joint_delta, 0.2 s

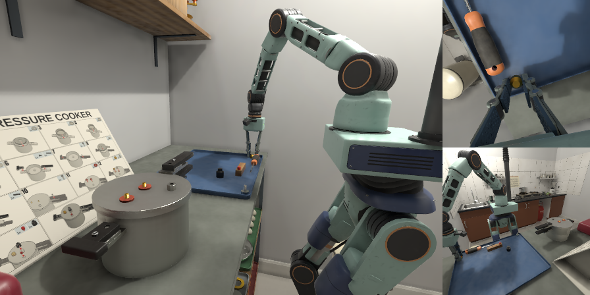R joints 42 53 -12 92 17 37 -148, 370 -416 827, 0 0 -100, 100 -9 0, 24. Torso joints 401. Base. Camera 235 719 1124, 25 -94 -23, -97 -26 2

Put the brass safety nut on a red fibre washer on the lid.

R496483498507495510505476
